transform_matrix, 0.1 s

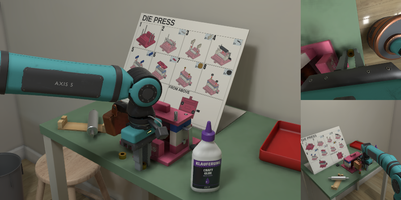R 476 -381 13, 0 0 -100, -97 26 0, 20. Camera -274 -767 578, 82 40 -41, 43 -90 -1
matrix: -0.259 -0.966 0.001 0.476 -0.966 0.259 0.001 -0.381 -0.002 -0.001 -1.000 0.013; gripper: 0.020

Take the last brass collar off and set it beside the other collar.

matrix: -0.259 -0.966 0.001 0.475 -0.966 0.259 0.002 -0.382 -0.002 -0.001 -1.000 0.013; gripper: 0.034
